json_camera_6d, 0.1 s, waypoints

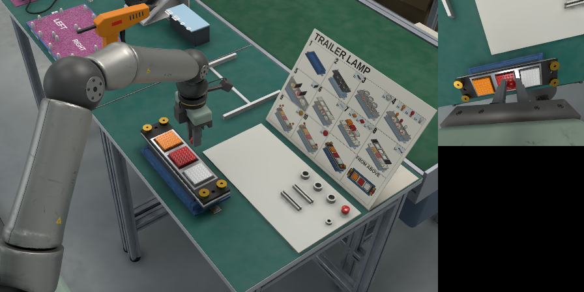R -62 -20 1375, 0 71 70, 47 62 -63, 19. Base. Camera 1089, 1 -71 -70
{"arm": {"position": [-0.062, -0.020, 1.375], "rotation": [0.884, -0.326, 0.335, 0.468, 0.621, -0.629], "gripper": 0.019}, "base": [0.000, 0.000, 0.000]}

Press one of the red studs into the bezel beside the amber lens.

{"arm": {"position": [-0.116, -0.058, 1.413], "rotation": [0.858, -0.354, 0.372, 0.513, 0.606, -0.608], "gripper": 0.000}, "base": [0.000, 0.000, 0.000]}
